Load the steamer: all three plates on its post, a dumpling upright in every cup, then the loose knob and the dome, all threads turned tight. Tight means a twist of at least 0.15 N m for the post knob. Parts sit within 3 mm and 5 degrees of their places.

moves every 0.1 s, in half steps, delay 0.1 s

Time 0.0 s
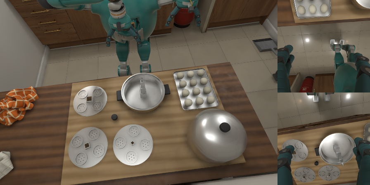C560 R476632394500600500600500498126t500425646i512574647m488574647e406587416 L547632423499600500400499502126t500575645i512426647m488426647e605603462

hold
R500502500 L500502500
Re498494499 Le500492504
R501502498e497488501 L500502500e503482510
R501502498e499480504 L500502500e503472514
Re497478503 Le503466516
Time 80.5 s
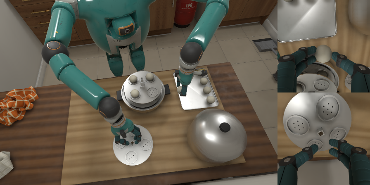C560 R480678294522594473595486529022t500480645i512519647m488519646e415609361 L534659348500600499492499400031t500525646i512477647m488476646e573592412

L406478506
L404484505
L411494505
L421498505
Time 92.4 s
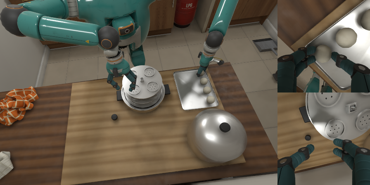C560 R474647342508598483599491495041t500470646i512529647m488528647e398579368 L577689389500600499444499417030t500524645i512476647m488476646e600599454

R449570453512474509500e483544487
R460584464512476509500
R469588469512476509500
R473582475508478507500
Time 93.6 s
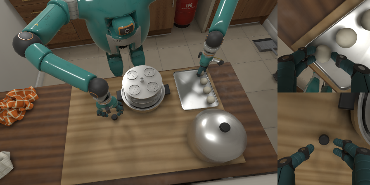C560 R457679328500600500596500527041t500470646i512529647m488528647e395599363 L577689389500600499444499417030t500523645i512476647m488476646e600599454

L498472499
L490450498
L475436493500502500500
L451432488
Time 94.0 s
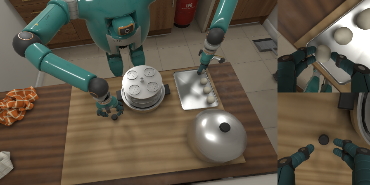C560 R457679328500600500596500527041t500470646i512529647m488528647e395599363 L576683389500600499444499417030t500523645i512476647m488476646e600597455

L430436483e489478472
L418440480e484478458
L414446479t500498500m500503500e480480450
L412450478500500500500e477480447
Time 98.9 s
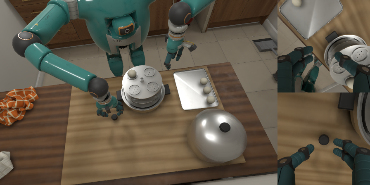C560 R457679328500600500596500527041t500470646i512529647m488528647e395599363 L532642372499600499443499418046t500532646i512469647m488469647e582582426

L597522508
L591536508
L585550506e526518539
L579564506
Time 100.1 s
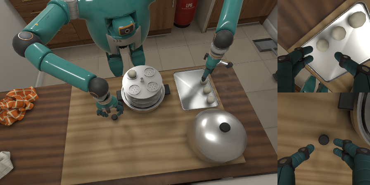C560 R457679328500600500596500527041t500470646i512529647m488528647e395599363 L578677375500600499443499418046t500532646i512469647m488469647e598598445

hold
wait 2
L499510502
L499524502
L499540502e498510489
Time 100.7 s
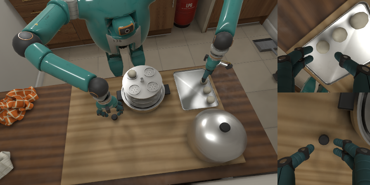C560 R457679328500600500596500527041t500470646i512529647m488528647e395599363 L578679375500600499443499418046t500532646i512469647m488469647e598599445

L500546500t500495500i500505500m500505500
L500538500500500500500t500494500
L502524501i500506500m500505500
L500510500t500494500i500506500m500505500
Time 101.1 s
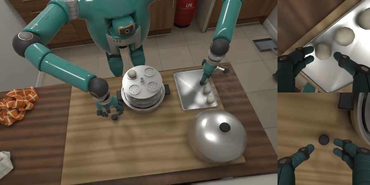C560 R457679328500600500596500527041t500470646i512529647m488528647e395599363 L578687375500600499443499418040t500529646i512472647m488472647e597602443

L500502500t500494500i500506500m500505500
Lt500499500i500501500m500505500
Lm500506500
Lt500495498i500504498m500502499
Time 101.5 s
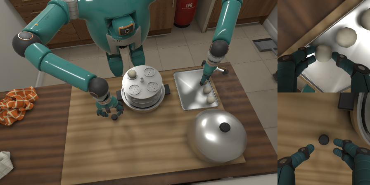C560 R457679328500600500596500527041t500470646i512529647m488528647e395599363 L578689375500600499443499418032t500526646i512475647m488477647e597602442

Lt500493498
L500498500i500504499
L500488500t500495499m500502499
L498472499
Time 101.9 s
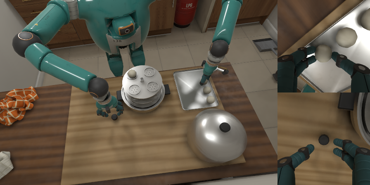C560 R457679328500600500596500527041t500470646i512529647m488528647e395599363 L578689375500600499443499418030t500524646i512476646m488477647e597602443

L488448493m500503499
L474428488
L453424483
L434428476
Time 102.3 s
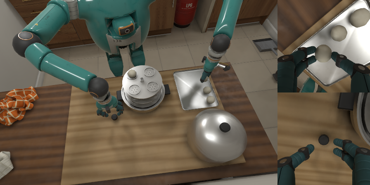C560 R457679328500600500596500527041t500470646i512529647m488528647e395599363 L574676374500600499443499418030t500524646i512476647m488477646e596597442

L421432471e475470459
L417434469
L417436469
L419440470
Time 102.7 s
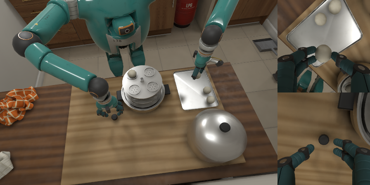C560 R457679328500600500596500527041t500470646i512529647m488528647e395599363 L557661368500600499443499418029t500524646i512476647m488477646e590592433

L417440469
L416442469
L410452467
L406464465e441478442
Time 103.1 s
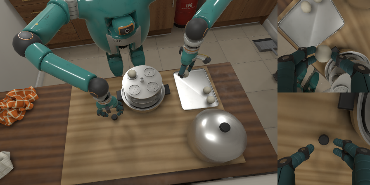C560 R457679328500600500596500527041t500470646i512529647m488528647e395599363 L539648362500600499443499418029t500523646i512476647m488477646e580587422

L402478464e433484439
L402488464e430488442
L408496466e430496446
L417500469
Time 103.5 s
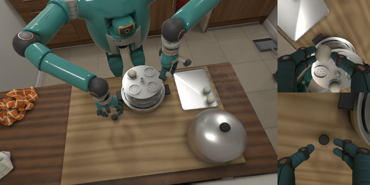C560 R457679328500600500596500527041t500470646i512529647m488528647e395599363 L520644355500600500443500418029t500523646i512476647m488478646e569584412

L440500478
L462500486
L483500494
hold
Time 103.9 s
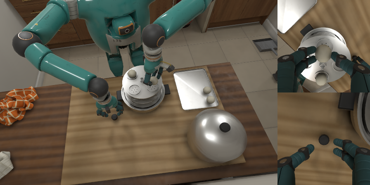C560 R457679328500600500596500527041t500470646i512529647m488528647e395599363 L506644351500600500443500418029t500523646i512476647m488478646e558585405

hold
hold
hold
L500510500
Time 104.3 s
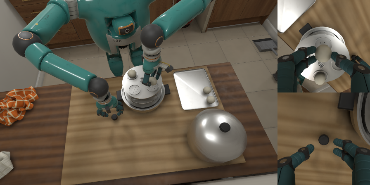C560 R457679328500600500596500527041t500470646i512529647m488528647e395599363 L506644350500600499443499418029t500523646i512476647m488478646e558585405

L502522501
L503534499
L501538498t500497500i500503500m500502500
L500532500t500499500i500501500m500501500
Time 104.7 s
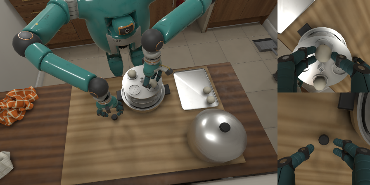C560 R457679328500600500596500527041t500470646i512529647m488528647e395599363 L506649350500600499443499418029t500523646i512476647m488478646e558587404

L500518500t500501500i500499500m500499500
L500506500t500502500i500498500m500498500
Lt500503500i500497500m500496500
Lm500497500
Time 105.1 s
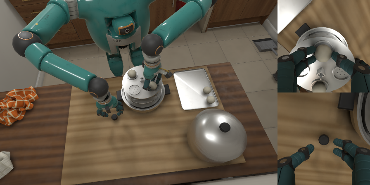C560 R457679328500600500596500527041t500470646i512529647m488528647e395599363 L506653350500600499443499418032t500525646i512475647m488476646e559589403

Lt500503500
Lt500503500i500498500m500497500
L500488500t500505499i500496499m500495500
L500474500
L506460502i500497500
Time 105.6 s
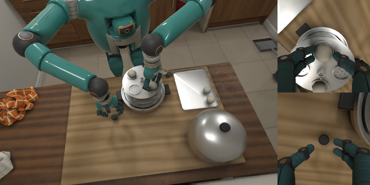C560 R457679328500600500596500527041t500470646i512529647m488528647e395599363 L506652350500600499443499418040t500529646i512472647m488472646e559589404

L516454504t500501500
L545462506
L575474511
L594488516
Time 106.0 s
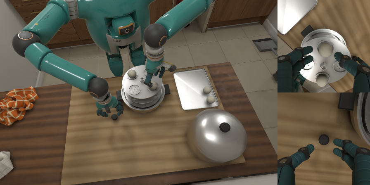C560 R457679328500600500596500527041t500470646i512529647m488528647e395599363 L510644351500600499443499418046t500532645i512469647m488469647e561585406

L600496518
L604500519e555496548
L603500517e550498548
L603502517
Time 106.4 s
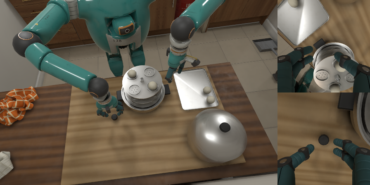C560 R457679328500600500596500527041t500470646i512529647m488528647e395599363 L532642354500600499443499418046t500532645i512469647m488469647e574585416

L602510518
L596526516501500498500
L591544514
L581562513
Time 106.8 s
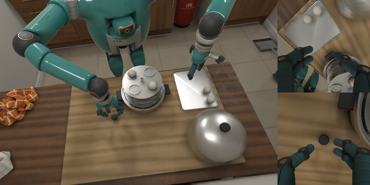C560 R457679328500600500596500527041t500470646i512529647m488528647e395599363 L554644357500600499443499418046t500532645i512469647m488469647e584587426

L571574511
L562582510
L558584511e516530514
L550582508e511528510
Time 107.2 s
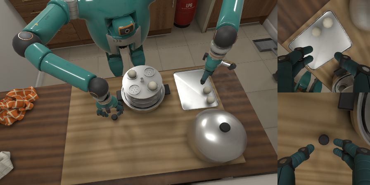C560 R457679328500600500596500527041t500470646i512529647m488528647e395599363 L571662360500600499443500418046t500532645i512469647m488469647e591596432

L540574506e509528505
L526558505
L512534502
L504512500
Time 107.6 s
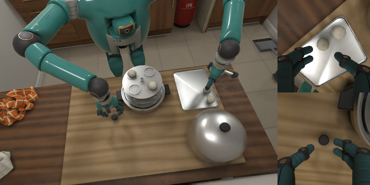C560 R457679328500600500596500527041t500470646i512529647m488528647e395599363 L579677361500600499443500418046t500532645i512469647m488469647e592601433

hold
hold
L500500500
L500502500
L500512500
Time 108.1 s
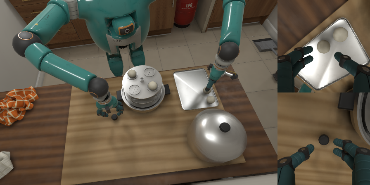C560 R457679328500600500596500527041t500470646i512529647m488528647e395599363 L579678361500600499443499418046t500532645i512469647m488469647e592601433

L500526500
L500540500501500503500
L500548500t500496500i500505500m500504500
L500538500t500495500m500505500
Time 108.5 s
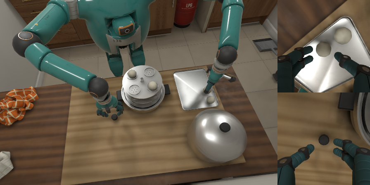C560 R457679328500600500596500527041t500470646i512529647m488528647e395599363 L579684361499600500443499418045t500532645i512469647m488469647e592604432

L500524500i500505500
L500510500t500495500i500505500m500505500
L500504500t500495500i500505500m500505500
Lt500495500i500505500m500505500
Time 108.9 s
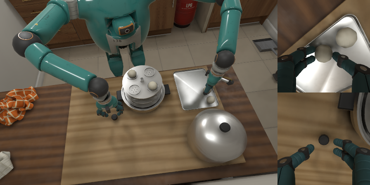C560 R457679328500600500596500527041t500470646i512529647m488528647e395599363 L579689361499600500443499418034t500526645i512475647m488475646e592607431

Lt500501500i500500499m500505500
Lt500498499i500502499m500501499
Lt500496499i500504499m500502499
L500498500m500500499
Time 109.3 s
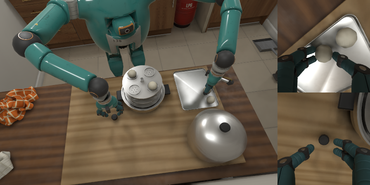C560 R457679328500600500596500527041t500470646i512529647m488528647e395599363 L579689361499600500443499418032t500526645i512475647m488477646e592607431

L500488500m500501500
L498472499
L488450498498498499500m500502500
L474430497498494499500
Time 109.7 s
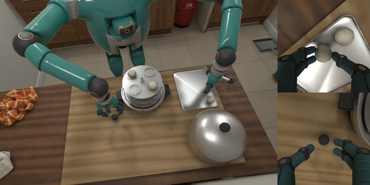C560 R457679328500600500596500527041t500470646i512529647m488528647e395599363 L579685361499600499443499418031t500524645i512476647m488477646e592606431

L452424493500488500500
L432428488502484501500
L419436487502482501500e477464475
L416438486500482500500
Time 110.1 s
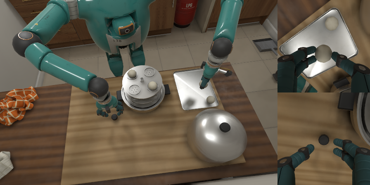C560 R457679328500600500596500527041t500470646i512529647m488528647e395599363 L567669359499600499451499413030t500524645i512476647m488477646e591599431

L416438486500480500500
L415438488500480500500
L415440488500480500500
L414440485500480500500
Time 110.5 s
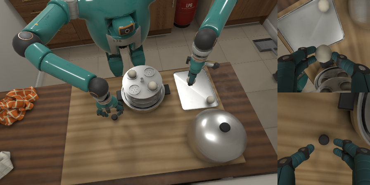C560 R457679328500600500596500527041t500470646i512529647m488528647e395599363 L546654357500600499466499406030t500524645i512476647m488477646e583590423

L414442485500480500500
L414448485500480500500e450468462
L407458485500480500500e442470460
L401468485500480500500e439478458
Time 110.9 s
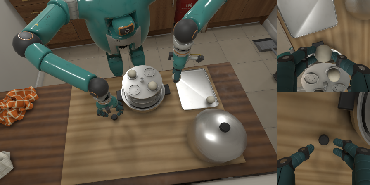C560 R457679328500600500596500527041t500470646i512529647m488528647e395599363 L530644354500600499479499402030t500524645i512476647m488477646e575585416

L398484482499480502500e435486457
L398498482499480502500
L397504483500482500500
L399510484500482500500
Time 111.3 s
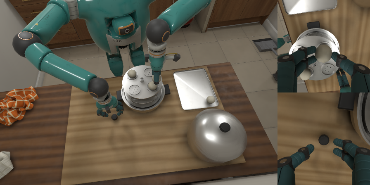C560 R457679328500600500596500527041t500470646i512529647m488528647e395599363 L507641351500600499494499400030t500524645i512476647m488478646e560582407

L406514484499482502500
L418514487499484502500
L440510490500488500500
L463508495498494499500
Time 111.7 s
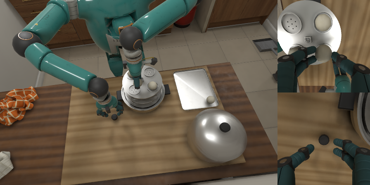C560 R457679328500600500596500527041t500470646i512529647m488528647e395599363 L488644348500600500506500400030t500524645i512476647m488478646e544583400

L484504496
hold
hold
hold
L499510502502500501500
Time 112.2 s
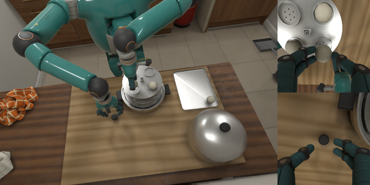C560 R457679328500600500596500527041t500470646i512529647m488528647e395599363 L485644348500600499508499400030t500524645i512476647m488478646e540584398

L499522502
L500534500
L502540501
L502532501t500499500i500501500m500501500
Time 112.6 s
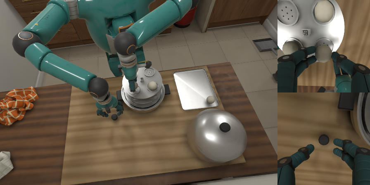C560 R457679328500600500596500527041t500470646i512529647m488528647e395599363 L485649348500600500508500400030t500524645i512476647m488478646e540586398

L500518500t500501500i500499500m500499500
L499506502t500502500i500498500m500498500
L499502502t500503500i500497500m500496500
Li500497500m500497500
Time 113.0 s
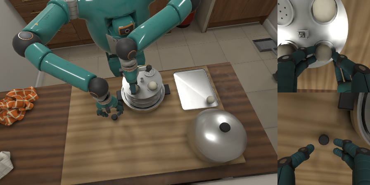C560 R457679328500600500596500527041t500470646i512529647m488528647e395599363 L485653348500600500508500400033t500526646i512475647m488476647e541588397

Lt500502500i500498500
L500498500t500504500i500497500m500496500
L500488500t500505500i500496500m500495500
L501474498t500504500
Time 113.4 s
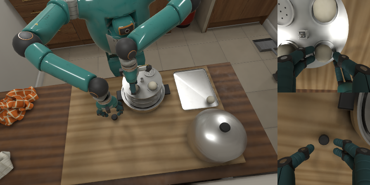C560 R457679328500600500596500527041t500470646i512529647m488528647e395599363 L485652348500600500508500400041t500530646i512471647m488472647e541588397

L504462500
L515456501
L542462501
L570472500
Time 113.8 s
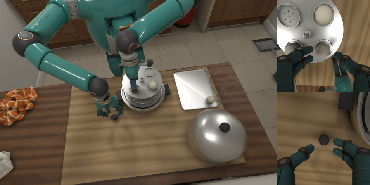C560 R457679328500600500596500527041t500470646i512529647m488528647e395599363 L487645348500600499508499400045t500532646i512469647m488469647e542585398

L592488500
L600496501e567496531
L604500502e565498532
L602500501e560502533
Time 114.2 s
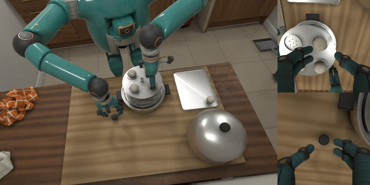C560 R457679328500600500596500527041t500470646i512529647m488528647e395599363 L507642348500600499508499400046t500532646i512469647m488469647e554583404

L602502501e556504533
L603502500
L603500500
L603504500500498500500
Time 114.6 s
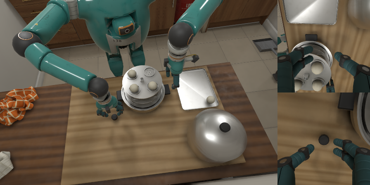C560 R457679328500600500596500527041t500470646i512529647m488528647e395599363 L529642347500600499508499400046t500532646i512469647m488469647e567584411

L600510501
L597522502
L594538501
L585552500
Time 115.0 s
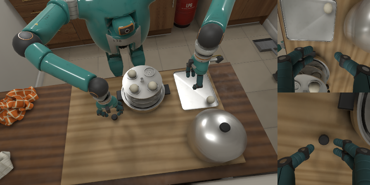C560 R457679328500600500596500527041t500470646i512529647m488528647e395599363 L554647347499600499509499400046t500532646i512469647m488469647e578588418

L577564499
L572572501500500500500
L568576502
L566576501
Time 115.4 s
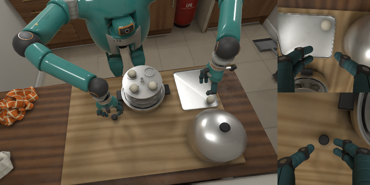C560 R457679328500600500596500527041t500470646i512529647m488528647e395599363 L568660347499600500509500400046t500532646i512469647m488469647e582594420

L558572500
L547566500
L530550498
L515532499
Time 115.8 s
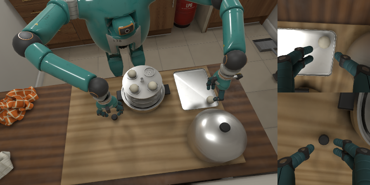C560 R457679328500600500596500527041t500470646i512529647m488528647e395599363 L580675346499600500509500400046t500532646i512469647m488469647e584603420

L504516500
Le498496499
hold
hold
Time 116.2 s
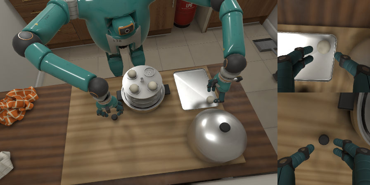C560 R457679328500600500596500527041t500470646i512529647m488528647e395599363 L581678346499600499509499400046t500532646i512469647m488469647e584605420

L500512500
L500526500501502498500
L500540500
L498544499t500496500i500505500m500504500
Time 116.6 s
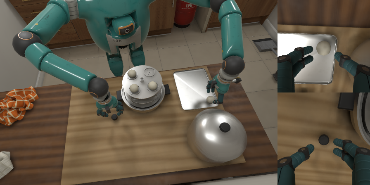C560 R457679328500600500596500527041t500470646i512529647m488528647e395599363 L581683346500600499508499400046t500532646i512469647m488469647e583607419

L498536499t500495500i500506500m500505500
L500524500t500495500m500505500
Lt500495500i500506500m500505500
L500504500t500495500i500506500m500505500
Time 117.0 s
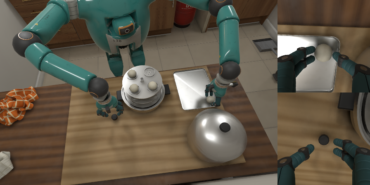C560 R457679328500600500596500527041t500470646i512529647m488528647e395599363 L581689346500600499508499400035t500527646i512475647m488474647e583610418

Lt500499500i500501500m500505500
Lm500505500
Lt500497499i500503499m500501500
Lt500494498i500505498m500501499
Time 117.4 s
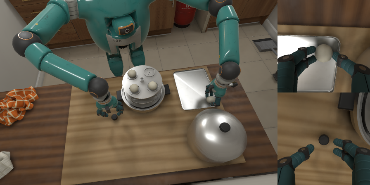C560 R457679328500600500596500527041t500470646i512529647m488528647e395599363 L581689346500600499508499400033t500527646i512475647m488478647e583610418

L500498500i500505499
L500488500t500495499m500502499
L500474500
L490452503
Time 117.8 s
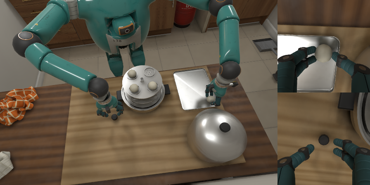C560 R457679328500600500596500527041t500470646i512529647m488528647e395599363 L581687346500600499508499400031t500525645i512476647m488477646e583610418

L478434507
L457426512
L438430518
L426436522
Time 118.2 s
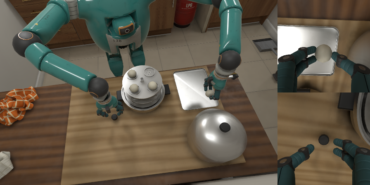C560 R457679328500600500596500527041t500470646i512529647m488528647e395599363 L574673348500600499508499400030t500524645i512477647m488477646e584602421

L423440523
L421442524e493458506
L421442524
L421442524
